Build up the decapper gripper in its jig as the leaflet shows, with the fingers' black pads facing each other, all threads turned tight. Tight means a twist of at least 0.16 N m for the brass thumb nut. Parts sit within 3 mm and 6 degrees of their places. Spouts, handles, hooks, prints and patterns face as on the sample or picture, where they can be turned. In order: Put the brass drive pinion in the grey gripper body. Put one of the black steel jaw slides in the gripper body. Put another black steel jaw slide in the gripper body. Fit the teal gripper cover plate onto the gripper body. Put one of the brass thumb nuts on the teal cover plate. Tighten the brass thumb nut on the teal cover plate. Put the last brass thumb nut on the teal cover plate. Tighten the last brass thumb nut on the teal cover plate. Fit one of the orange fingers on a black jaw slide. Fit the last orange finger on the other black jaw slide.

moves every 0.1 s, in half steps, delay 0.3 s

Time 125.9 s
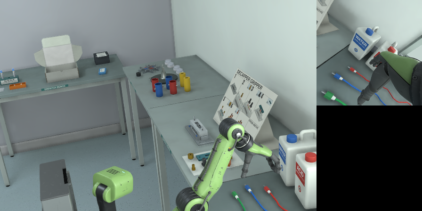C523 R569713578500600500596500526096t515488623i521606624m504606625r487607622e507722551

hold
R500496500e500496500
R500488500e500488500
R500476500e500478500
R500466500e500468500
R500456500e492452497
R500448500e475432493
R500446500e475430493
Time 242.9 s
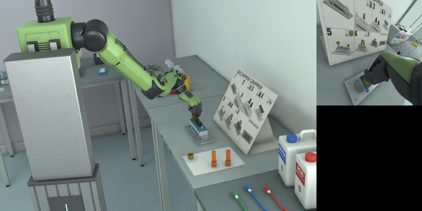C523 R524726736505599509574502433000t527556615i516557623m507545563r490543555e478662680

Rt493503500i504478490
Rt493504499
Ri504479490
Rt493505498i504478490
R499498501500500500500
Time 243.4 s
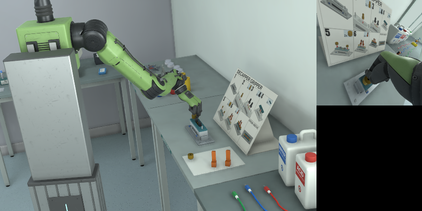C523 R525726735506599509573502432000t526556616i517555624m507545563r490543555e478662680

Rt492506497i504478489
Rt493506496
Ri503479490
Rt495504497i503481491
Rt494493502i500492497m500500502r500499503
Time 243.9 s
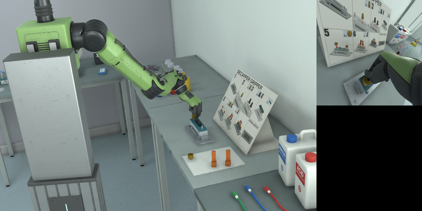C523 R525726735506599509573502432000t526556617i517553624m507545563r490543555e478662680

Rt491476506i497509502m500499508r500497507
Rt490468506i495519503r500499507
R494500503t490467506i497520503r500498507
Rt488465507i498512502m500500502
Rt486465507m499500502
Rt484463507r500500501
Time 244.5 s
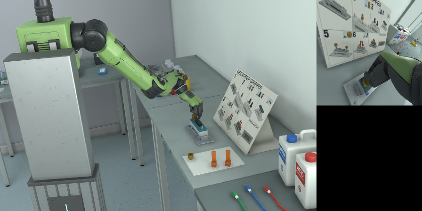C523 R526726735506599509573501431000t525547616i515565627m507544570r490541562e478661680

R480502507t483461507m500500502
Rt482459506m500500502
Rt481458505m500500502
Rt481457504
Rt480456503
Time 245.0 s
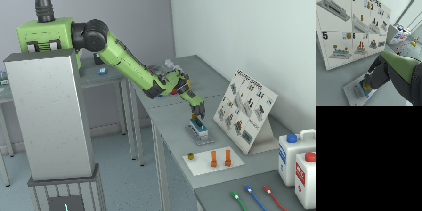C523 R528725734506599509572502431001t522542618i514573628m506543573r490540566e479661680

Rt480454503
Rt478453502
Rt479452501
Rt478452501
R467508502
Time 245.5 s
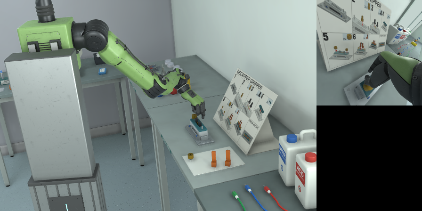C523 R528725735507599509572502431002t519541619i514573628m506543574r490540566e479661681

Rt480452500
Rt481452500
hold
Rt482453500
Rt483453500
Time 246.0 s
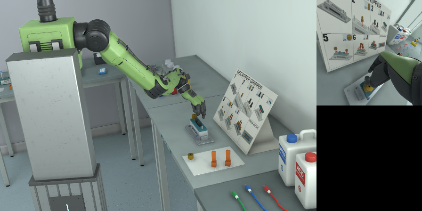C523 R529725735507599509572502431004t517539621i514573628m506543574r490540566e479661680

hold
hold
hold
Rt482454500
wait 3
Rt482455500
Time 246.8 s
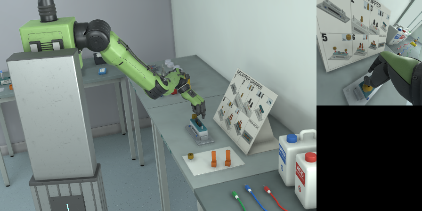C523 R529724734507599509572501431004t520539621i514573628m506543574r490540566e479661680

hold
hold
Rt483456501
Rt483457502
Rt484457502
Rt484457502
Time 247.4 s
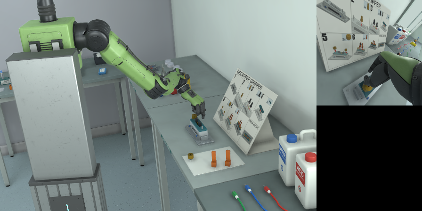C523 R528725734507599509572501431004t520539620i514573628m506543574r490540566e479661680

Rt484457502
hold
Rt484458502
hold
hold
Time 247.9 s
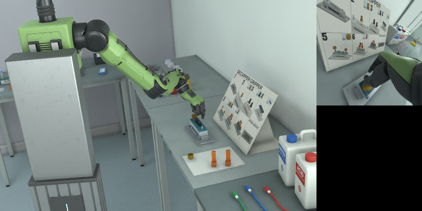C523 R528725734507599509572501431003t521540620i514573628m506543574r490540566e479661680

Rt484458503
hold
hold
Rt484458504
Rt484459504
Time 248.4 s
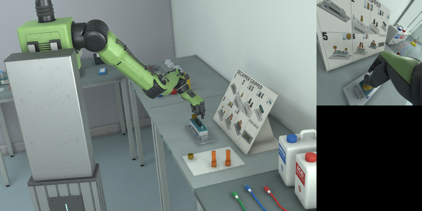C523 R528725734507599509572501431002t521541619i514573628m506543574r490540566e479661681

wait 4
Rt484457503
hold
hold
Rt485457504
hold
Rt485457504
R493498504500500500500
hold
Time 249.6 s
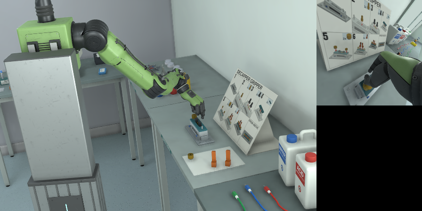C523 R528725735507599509572501431002t521541619i514573628m506543574r490540566e479661681

R485500508500498500500t487461502
R480500507
Rt490464502
Rt490460501i500505500
hold
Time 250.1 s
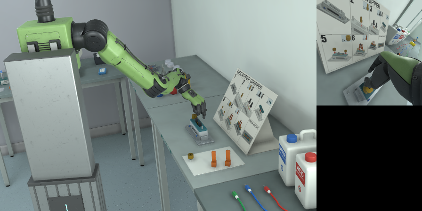C523 R530724734508599509571501430008t517535621i514573628m506543574r490540566e479660681

Rt490461500
Rt490463500
Rt490465500
Rt490467501
Rt490468501
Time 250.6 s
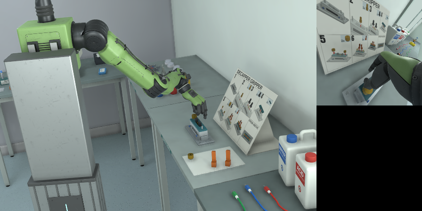C523 R530724733508599508571500429013t518532621i514578628m506543574r490540566e480660681

Rt490469501
Rt490470501
Rt490472501
Rt490473502
Rt491474502
Rt491474502
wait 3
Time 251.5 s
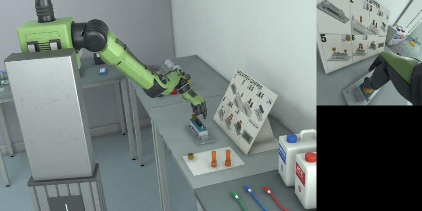C523 R529725734508599508571500430012t518534618i514578628m506543574r490540566e479660681

Rt490474503
hold
hold
hold
hold
hold
hold
hold
hold
hold
hold
Rt489474502
hold
hold
hold
hold
Rt489474503
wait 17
R477500510
R472504511500494503500
R465508512501492504500t488474503
R463508512501492504500
R463508509
R467506508t486468505
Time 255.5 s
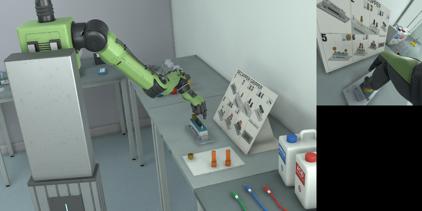C523 R529725734507599509572501430010t519536617i514578628m506543574r490540566e479660681

Rt485466506
Rt485465506
Rt484464506
Rt484463506
Rt483467507i499495499
R471506504497486503500
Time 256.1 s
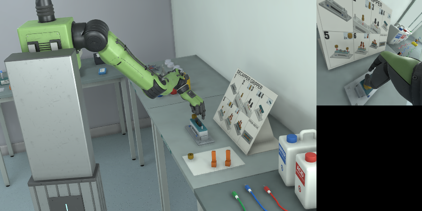C523 R528726735506599510573502431003t520542615i514578628m506543574r490540566e478661681

R474506504496474504500t483466507
R476506503494468503500t483464507
R474506501494466503500t483462507
R473506500494466503500t483460507
R475506499493466504500t483459507
R473506497491466502500t483457507
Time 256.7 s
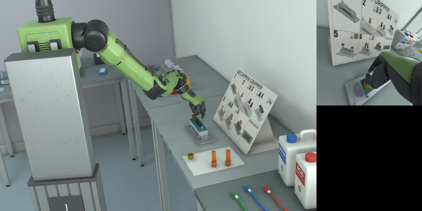C523 R528725736504600508583502444000t519545615i514573627m506543574r490540566e479661678

R472508496490468504500t483456506
R472508496489468502500t484455506
R471508494489466502500t484453506
R469510493487466504500t484453505
R468510491486468502500t485452505
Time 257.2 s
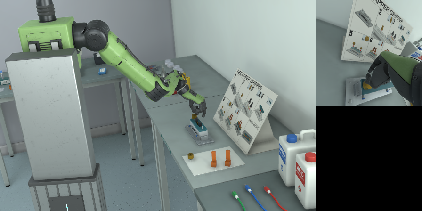C523 R528725737501600502595500469000t518545616i514573627m506543574r490540566e481661674

R469510490486468502500t487451505
R469512490487468501500
R468512488487468501500t489450505
R468512486486468499500t492454506i500494501
R470512484489478499500t497473508i500488501
